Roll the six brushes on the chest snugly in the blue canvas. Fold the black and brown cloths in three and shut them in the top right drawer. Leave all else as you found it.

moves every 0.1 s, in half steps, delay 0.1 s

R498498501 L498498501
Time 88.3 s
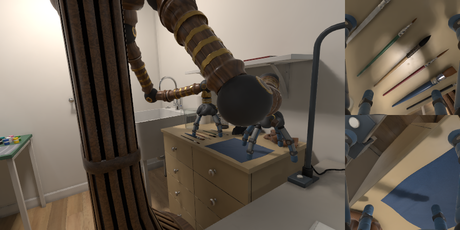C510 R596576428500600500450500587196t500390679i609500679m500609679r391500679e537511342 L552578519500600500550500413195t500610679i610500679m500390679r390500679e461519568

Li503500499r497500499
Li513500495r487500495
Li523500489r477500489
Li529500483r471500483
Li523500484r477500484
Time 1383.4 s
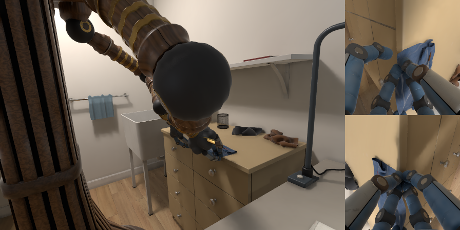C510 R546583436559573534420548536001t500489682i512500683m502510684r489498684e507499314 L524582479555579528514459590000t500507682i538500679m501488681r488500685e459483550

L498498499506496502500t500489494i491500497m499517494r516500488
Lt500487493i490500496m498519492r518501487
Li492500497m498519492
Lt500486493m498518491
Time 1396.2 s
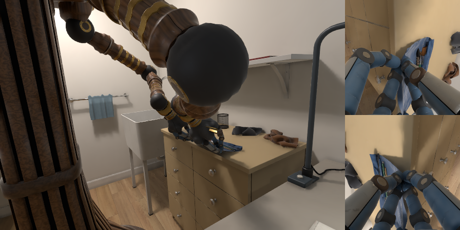C510 R547575436556576532418546534001t500490682i512500683m502510684r489498684e511495313 L522575478556576532512454588000t500508683i519500672m504492683r489500684e461481549

R492514500501500496500 L492516498503500497500
R492514498501500496500 L492514498
R494510498 L494510500501500498500
R496508499502500499500 L496506501
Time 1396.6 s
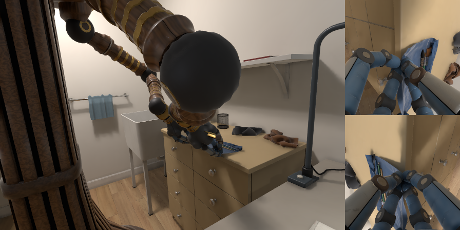C510 R546578436558575533419547535001t500490682i512500683m502510684r489498684e509497313 L521578478558575533511453588000t500508683i519500672m504492683r489500684e461483547

L498502501501500498500
hold
hold
hold
hold
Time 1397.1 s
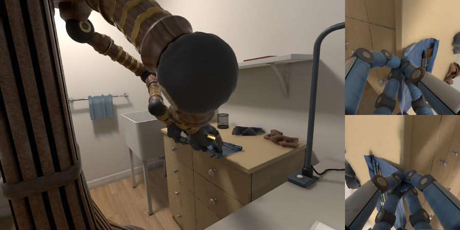C510 R546579435558574534419547535001t500490682i512500683m502510684r489498684e509497312 L521579478558574533511453587000t500508683i519500672m504492683r489500684e461484547

hold
hold
hold
hold
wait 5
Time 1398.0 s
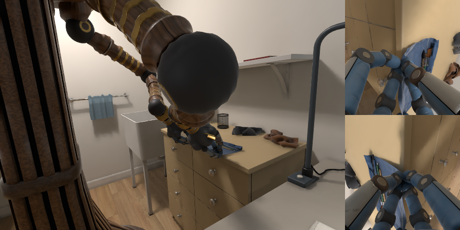C510 R546579435558574534419547535001t500490682i512500683m502510684r489498684e509497312 L521579478558574533511453587000t500508683i519500672m504492683r489500684e461484547

hold
hold
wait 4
R498504499
R496508499
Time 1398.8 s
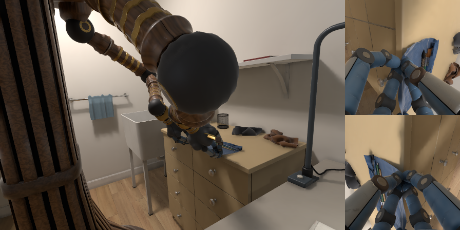C510 R546579435558574534419547535001t500490682i512500683m502510684r489498684e509497312 L521579478558574533511453587000t500508683i519500672m504492683r489500684e461484547

R496510501
R498508501
R498504499
hold
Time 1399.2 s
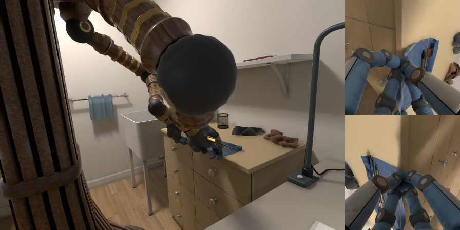C510 R545581435558574534419547535001t500490682i512500683m502510684r489498684e508498313 L521579478558574533511453587000t500508683i519500672m504492683r489500684e461484547

hold
hold
Rt500513493i483500491m498481491r520502491
Rt500489502i508500500m498506502r494502502
Rt500454504i550499503m499543505r458502505
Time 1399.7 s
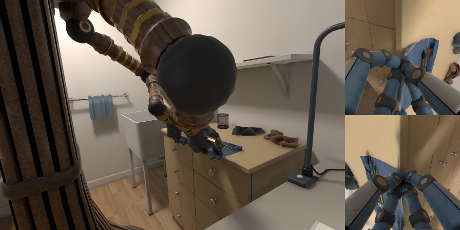C510 R545581435558574534419547535002t500489682i513501683m501510684r488498685e508497312 L521579478558574533511453587000t500508683i519500672m504492683r489500684e461484547

Rt500424498i574499499m499579498r423502497
Rt500441496i567500495m500569495r431501493
Rt500471494m500541491r457500490
Rt500487496m500520493r481500493
